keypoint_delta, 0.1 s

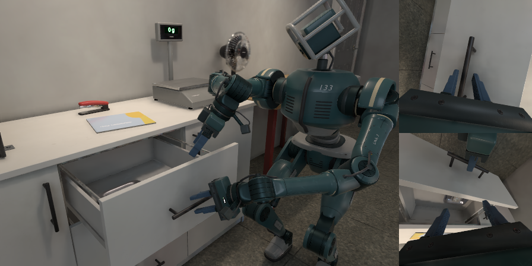R -11 301 733, -55 83 7, -12 1 -99, 77. L -9 472 692, -82 45 35, -33 -88 35, 32. Camera 566, 0 33 94, 100 0 0

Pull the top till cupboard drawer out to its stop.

R485492508526516520489495473 L486508507500500500500500500
